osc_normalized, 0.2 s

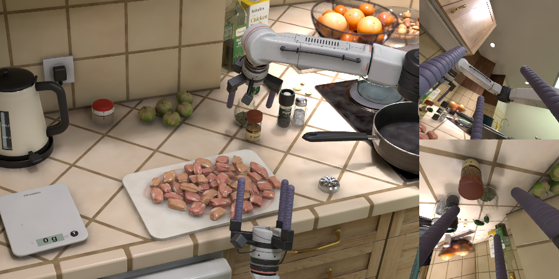R 685 -619 121, 23 -41 -88, 54 81 -24, 109. L 465 -192 180, 17 -50 85, -74 50 44, 116. Camera 137 965 1102, 32 -76 -56, -91 -41 5

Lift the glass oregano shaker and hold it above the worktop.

[0.043, -0.110, -0.160, 0.001, 0.003, -0.054, -0.69, 0.000, 0.000, 0.000, 0.000, 0.000, 0.000, -1.00]
